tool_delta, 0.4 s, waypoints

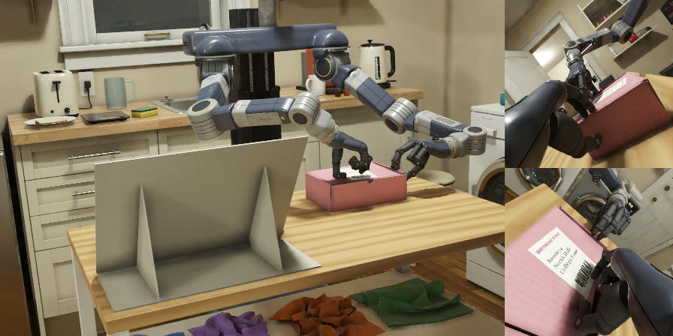R 247 417 1585, 12 99 -3, 94 -11 32, 22, tips 16 21 106, 16 73 108, 6 43 74, -10 40 66, -22 39 60. L 392 424 1656, -68 69 -25, 65 72 24, 33, tips 15 -23 125, 23 -71 125, 6 -72 125, -10 -40 66, -21 -39 60. Base. Camera 494, -1 23 97, 100 5 0

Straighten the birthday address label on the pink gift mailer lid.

R501499511500500500501t500500500i500500500m500500500l500500500 L500506507499500500499t500500500i500500500m500501500r500500500l500500500 B500500500
